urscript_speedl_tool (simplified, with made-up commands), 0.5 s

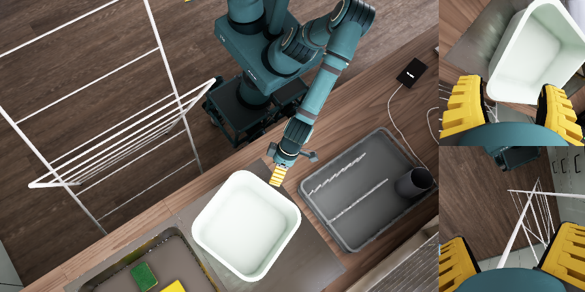R -74 1059 990, 0 100 0, 37 0 -93, 87. L 240 1227 402, -18 92 -35, -25 -38 -89, 66. Camera 2365, 4 93 37, 100 -5 0

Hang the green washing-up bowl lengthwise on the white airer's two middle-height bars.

right: speedl(in_tool([0.000, 0.000, 0.000, 0.00, 0.00, 0.00]), a=5)
right: rq_move(1)
left: speedl(in_tool([0.047, -0.047, 0.072, -0.21, -0.17, 0.56]), a=5)
left: rq_move(74)
